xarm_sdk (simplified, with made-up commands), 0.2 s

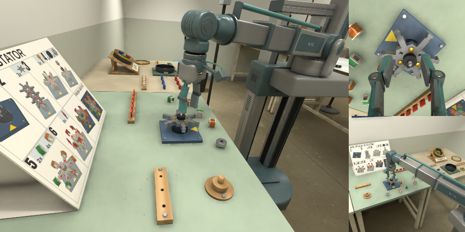R 357 -661 958, 0 -1 -100, 63 -78 0, 44. Camera 885 -799 1204, -87 16 -47, 14 99 7
arm.set_servo_cartesian([356.9, -661.1, 957.5, 179.8, 0.4, 38.9])
arm.set_gripper_position(389)

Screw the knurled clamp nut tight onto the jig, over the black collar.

arm.set_servo_cartesian([379.9, -629.4, 953.5, 179.8, 0.4, 61.9])
